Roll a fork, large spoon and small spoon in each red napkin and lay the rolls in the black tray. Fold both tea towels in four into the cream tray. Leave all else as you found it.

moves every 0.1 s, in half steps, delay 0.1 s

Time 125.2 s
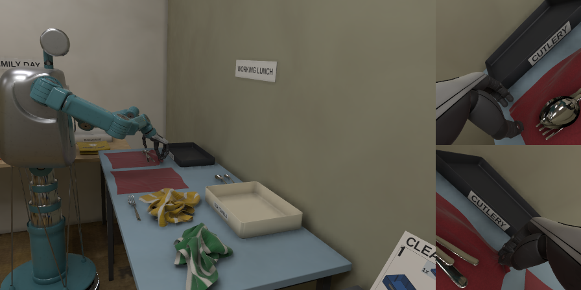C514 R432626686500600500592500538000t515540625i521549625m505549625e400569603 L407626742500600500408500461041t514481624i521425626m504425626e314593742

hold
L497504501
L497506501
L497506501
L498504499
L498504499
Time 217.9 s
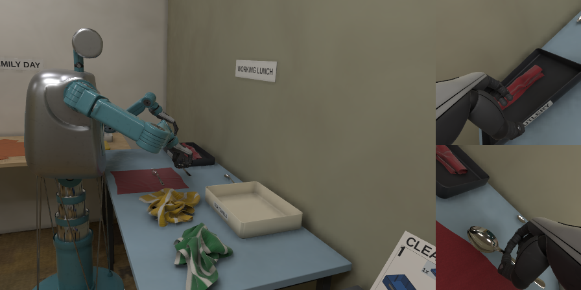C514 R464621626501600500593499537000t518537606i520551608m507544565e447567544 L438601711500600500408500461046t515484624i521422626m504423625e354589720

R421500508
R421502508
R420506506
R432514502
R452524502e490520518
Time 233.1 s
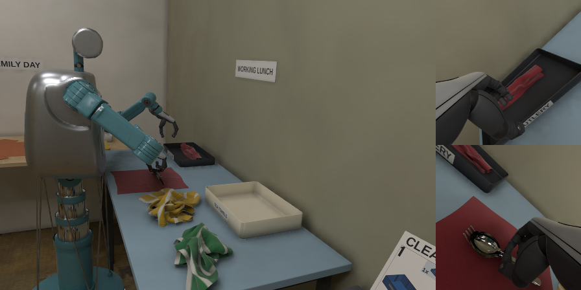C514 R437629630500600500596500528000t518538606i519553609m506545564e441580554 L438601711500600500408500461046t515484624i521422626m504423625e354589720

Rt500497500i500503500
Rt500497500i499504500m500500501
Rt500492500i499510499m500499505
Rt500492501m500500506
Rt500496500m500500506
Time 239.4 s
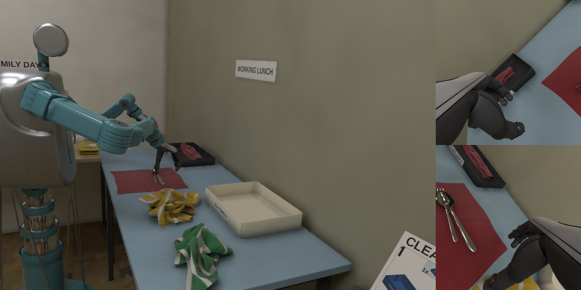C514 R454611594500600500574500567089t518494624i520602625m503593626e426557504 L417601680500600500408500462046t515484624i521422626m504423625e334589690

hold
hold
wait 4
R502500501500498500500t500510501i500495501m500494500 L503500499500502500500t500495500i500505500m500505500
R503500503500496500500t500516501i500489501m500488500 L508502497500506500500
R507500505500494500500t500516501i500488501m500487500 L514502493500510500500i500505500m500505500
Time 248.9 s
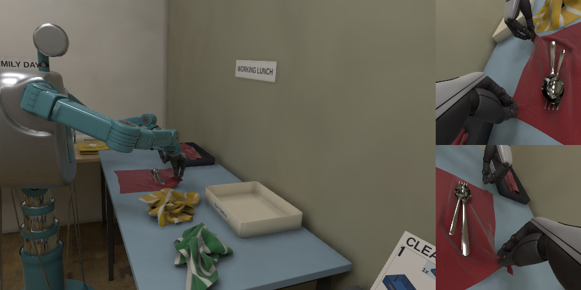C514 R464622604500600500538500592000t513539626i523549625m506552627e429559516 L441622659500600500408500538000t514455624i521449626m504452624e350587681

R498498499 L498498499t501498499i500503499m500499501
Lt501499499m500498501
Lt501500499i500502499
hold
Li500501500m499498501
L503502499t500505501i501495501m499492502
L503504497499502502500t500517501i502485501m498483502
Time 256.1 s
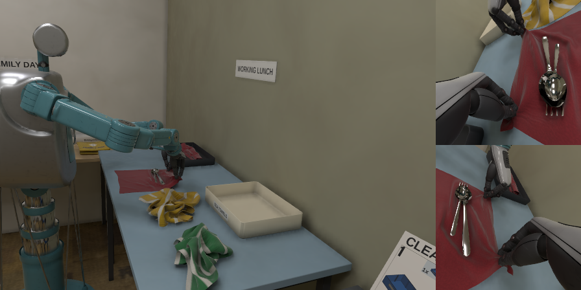C514 R463621604500600500538500592000t513539626i523549625m506552627e429559516 L447631655497600501413497549000t513454624i521449626m503455624e357586675

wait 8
L499506502
hold
hold
Li498518491
hold
L497504501
L495500502i497517492
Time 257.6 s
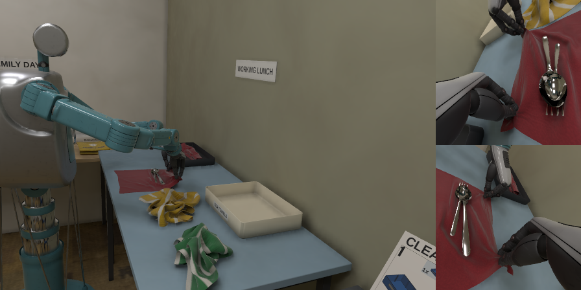C514 R463621604500600500538500592000t513539626i523549625m506552627e429559516 L447631655497600501413497549000t513451623i523450625m503455623e357586675

L497496503
L497490503
L497484503t505479490
L494482504
L494482504500498500500
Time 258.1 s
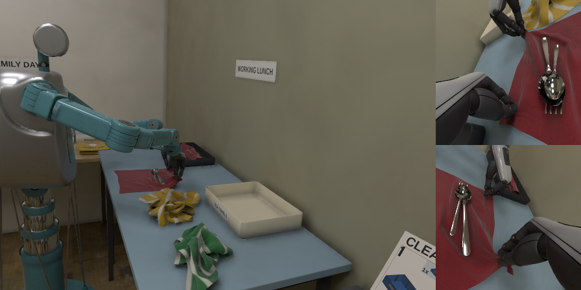C514 R463621604500600500538500592000t513539626i523549625m506552627e429559516 L446629655497600502413496549000t513450623i521448626m503455624e357585676

L494484504500496500500
L494486504498494499500
L492486503498494499500t502507502i501501500m501495502
L491488505499494497500
L491488505501494498500
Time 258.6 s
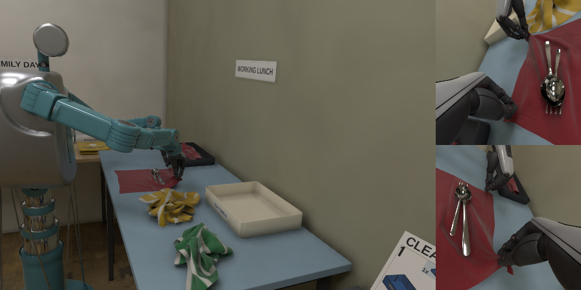C514 R463621604500600500538500592000t513539626i523549625m506552627e429559516 L444624656498600501411497545000t514451623i522446627m504454624e354586678

L492490503500494500500t500504500
L492490503498494499500t500505500
L492492503499494497500m499496502
L494494504501494498500t499503500
L495496502500496500500i500503499m499496502
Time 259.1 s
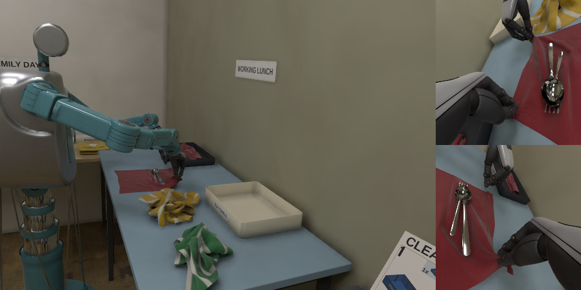C514 R463621604500600500538500592000t513539626i523549625m506552627e429559516 L442622657499600500409499541000t515453622i522447627m504454624e352587680

Lt499502500
L498500499500498500500
Lm499495502
hold
hold
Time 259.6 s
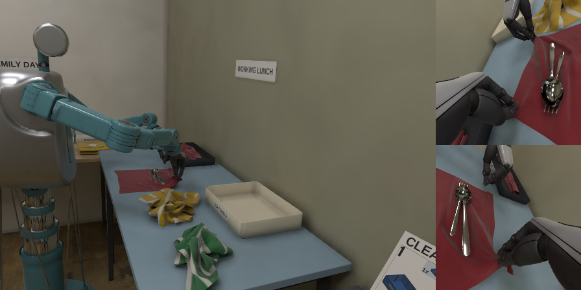C514 R463621604500600500538500592000t513539626i523549625m506552627e429559516 L441621658499600500408499538000t515453622i523448626m504454623e351587680

L502502501t499505500i500499500m498493503
L503502499500502500500t499516502i501490502m497485504
L503504497t498529502i501478502m496472505
L504506495500502500500t499529501i500474501m499477501
L506508496500504500500t500519500i499479499m501483499
L507508494i498492498m502491498
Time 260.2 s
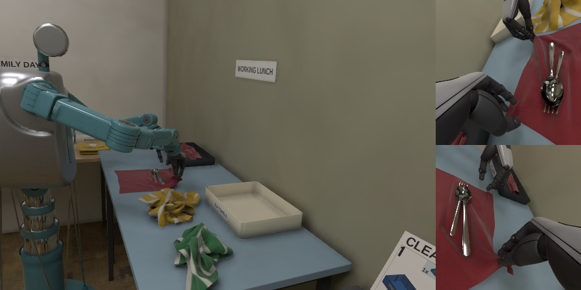C514 R463621604500600500538500592000t513539626i523549625m506552627e429559516 L442623657499600500408499540039t513481623i523425628m500428627e352587679

L507510494498504499500t501502500i499499498m502496499
L507510494i499502499
L509510495500504500500t501499501m501500500
L509510495500504500500m501500500
L507510494500504500500
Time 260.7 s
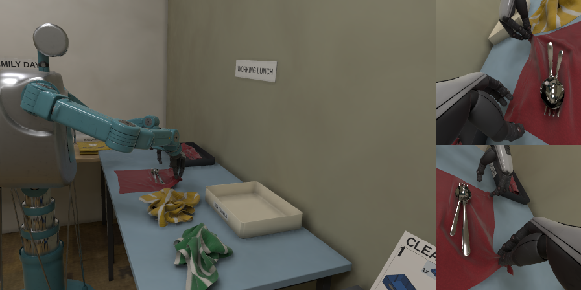C514 R463621604500600500538500592000t513539626i523549625m506552627e429559516 L444625656499600500409499543048t514485623i522421626m503422626e353587678

L507510494501504498500t501499500i499501499
L506508496501504498500t501499500
L503508497
L503504497500502500500
L503504497
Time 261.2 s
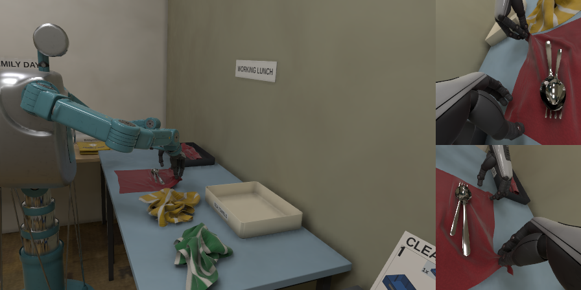C514 R463621604500600500538500592000t513539626i523549625m506552627e429559516 L445627654500600500411500546047t515484624i521423625m504422626e355587676

hold
hold
hold
L500504500
L500508500
L500510500
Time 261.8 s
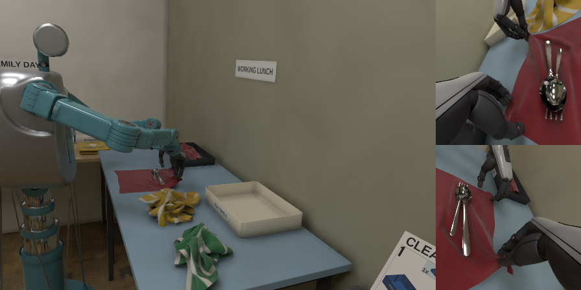C514 R463621604500600500538500592000t513539626i523549625m506552627e429559516 L446628654500600500411500546046t515484624i521423625m504422626e355587676

L500510500
hold
hold
hold
L500502500
L500506500
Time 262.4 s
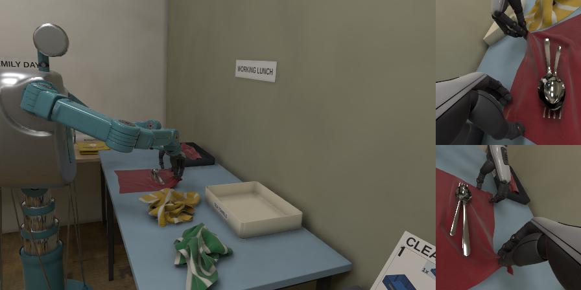C514 R463621604500600500538500592000t513539626i523549625m506552627e429559516 L446630654500600500411500546046t515484624i521423625m504422626e355587675

L500508500
L500510500
L498510499m501500499
L497512501
hold
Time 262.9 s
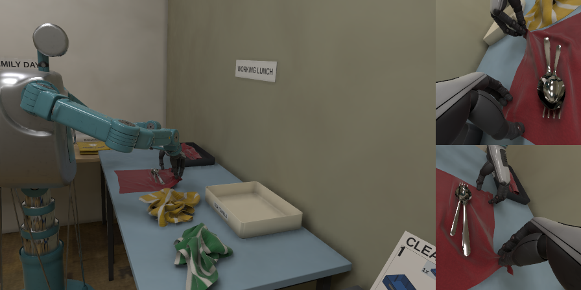C514 R463621604500600500538500592000t513539626i523549625m506552627e429559516 L446631654500600500411500546046t515484624i521422625m504423625e355588675

hold
Lm500500501
hold
Li501500501
Lt500500501
hold
Lt500497501i500503500m499502501
Lt500495500i500507500m500505500
Lt500495500m500506500
L497512501t500494500i500505500m500506500
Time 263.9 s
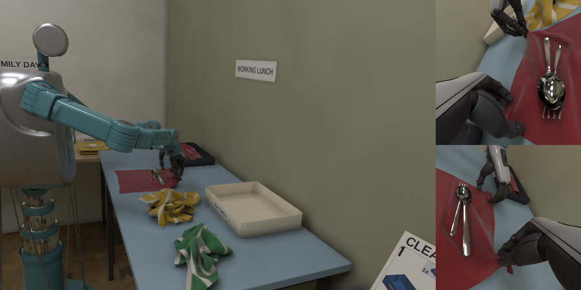C514 R463621604500600500538500592000t513539626i523549625m506552627e429559516 L446631654500600500411500546041t515483625i521427626m504426626e355587675

Lt500494500
Lt500497500i500502500m500501500
Lt501489498i499509498m500504499
L497510501t502480495i499514496m500507498
hold
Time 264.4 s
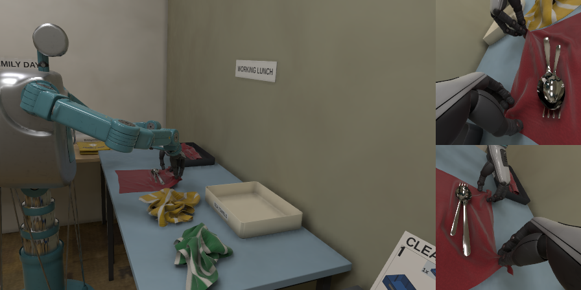C514 R463621604500600500538500592000t513539626i523549625m506552627e429559516 L446631654500600500411500546021t515472623i521437624m504434625e355587675

L500508500t501492498i500505499
Lt500502501i500499501m500500501
L497508501t499506503
Lt499506502i500498502
hold
L497510501499500502500m500500501
Lt500504501
